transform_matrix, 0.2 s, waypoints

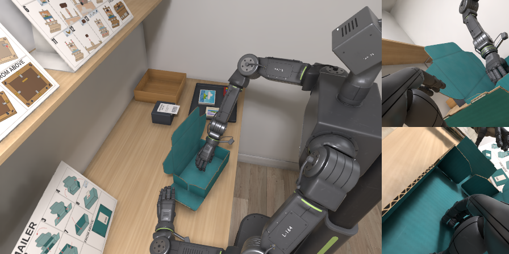R 453 -30 815, 2 -1 -100, 23 97 0, 49, tips 13 9 105, 18 70 105, 3 71 105, -10 71 102, -23 73 92. L 500 249 901, 27 -72 -64, -23 60 -77, 81, tips 13 11 103, 17 -87 105, 3 -90 105, -10 -90 102, -23 -86 87. Base. Camera 252 688 1763, 27 -68 -69, -93 -38 1
right matrix: -0.974 0.226 0.021 0.453 0.226 0.974 -0.005 -0.030 -0.022 0.000 -1.000 0.815; gripper: 0.049; thumb: 0.013 0.009 0.105; index: 0.018 0.070 0.105; middle: 0.003 0.071 0.105; ring: -0.010 0.071 0.102; little: -0.023 0.073 0.092
left matrix: -0.933 -0.233 0.275 0.500 -0.360 0.596 -0.718 0.249 0.003 -0.769 -0.640 0.901; gripper: 0.081; thumb: 0.013 0.011 0.103; index: 0.017 -0.087 0.105; middle: 0.003 -0.090 0.105; ring: -0.010 -0.090 0.102; little: -0.023 -0.086 0.087
base: 0.000 0.000 0.000

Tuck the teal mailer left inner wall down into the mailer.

right matrix: -0.974 0.227 0.019 0.451 0.227 0.974 0.002 -0.032 -0.018 0.007 -1.000 0.802; gripper: 0.054; thumb: 0.018 0.005 0.105; index: 0.018 0.073 0.105; middle: 0.003 0.069 0.105; little: -0.023 0.073 0.091
left matrix: -0.933 -0.247 0.263 0.503 -0.360 0.622 -0.696 0.257 0.008 -0.744 -0.669 0.896; thumb: 0.013 0.005 0.105; index: 0.017 -0.085 0.106; middle: 0.003 -0.088 0.106; ring: -0.010 -0.087 0.102; little: -0.024 -0.086 0.087
